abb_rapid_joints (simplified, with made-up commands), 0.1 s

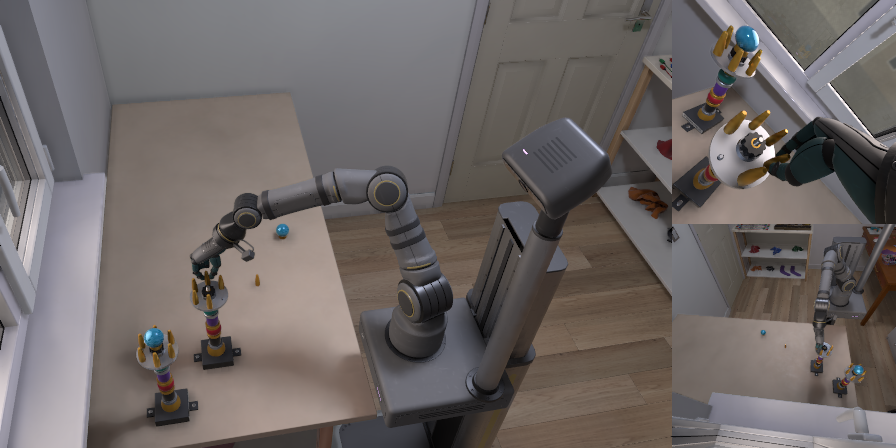R joints 73 33 59 94 -22 34 -12, 539 -184 282, 0 0 -100, 100 -1 0, 1, tips 13 31 104, 13 51 105, 6 38 53. Torso joints 574. Base. Camera 498 839 1453, -18 -69 -70, -98 20 5
MoveAbsJ [72.7,32.9,59.3,93.8,-22.2,33.8,-11.8], v10, fine, tool0;
g_MoveTo 0.6;
Set_thumb [12.8,31.1,104.2];
Set_index [13.1,50.8,104.9];
Set_middle [5.8,37.8,53.1];
Set_torso [573.6];
Set_base [0.0,0.0,0.0];

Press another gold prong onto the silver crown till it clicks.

MoveAbsJ [72.7,33.0,59.2,93.9,-22.2,33.7,-11.8], v10, fine, tool0;
g_MoveTo 0.0;
Set_thumb [13.6,41.1,101.3];
Set_index [15.0,40.8,102.0];
Set_middle [5.7,37.3,53.8];
Set_base [0.0,0.1,0.0];
